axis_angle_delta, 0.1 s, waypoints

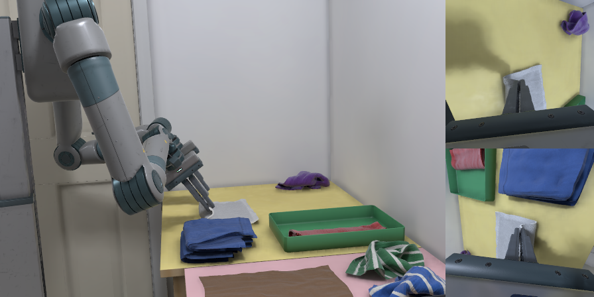R 438 -54 827, 56 -5 -83, -81 20 -55, 4. L 488 154 827, 54 -13 -83, 81 -19 55, 4. Base. Camera 6 -1509 1267, 31 93 -17, 94 -32 -5

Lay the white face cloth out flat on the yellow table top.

right position: -2.5 0.6 -3.7; rotation: -0.75 -0.51 -0.42 2.0; gripper: 0.0
left position: -2.6 0.7 -3.7; rotation: -0.28 -0.94 -0.20 1.3; gripper: 0.7
base: 0.0 0.0 0.0
